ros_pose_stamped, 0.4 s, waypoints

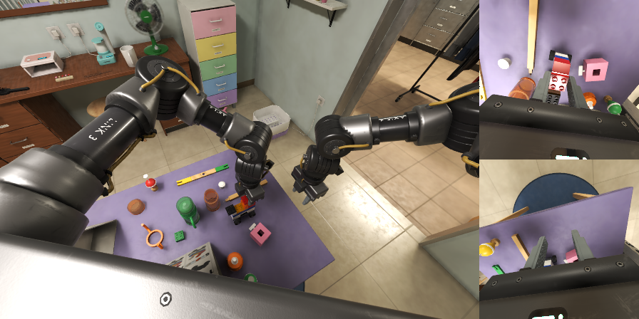R 453 -154 148, 0 0 -100, -81 -58 0, 46. L 421 29 133, 0 0 -100, -81 -59 0, 31. Base. Camera 124 12 750, 60 10 -80, 16 -99 0
right_pose: {position: {x: 0.4533, y: -0.1536, z: 0.1482}, orientation: {x: 0.889, y: -0.457, z: -0.001, w: 0.001}}
right_gripper: {position: 0.0459}
left_pose: {position: {x: 0.4208, y: 0.0295, z: 0.1327}, orientation: {x: -0.892, y: 0.452, z: 0.000, w: 0.001}}
left_gripper: {position: 0.0309}
base: {forward: 0.0000, left: 0.0000, turn_left: 0.000}

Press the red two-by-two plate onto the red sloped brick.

right_pose: {position: {x: 0.4531, y: -0.1535, z: 0.1481}, orientation: {x: 0.889, y: -0.457, z: -0.001, w: 0.001}}
left_pose: {position: {x: 0.4210, y: 0.0293, z: 0.1249}, orientation: {x: -0.892, y: 0.452, z: 0.000, w: 0.001}}
left_gripper: {position: 0.0006}
base: {forward: 0.0000, left: 0.0000, turn_left: -0.001}
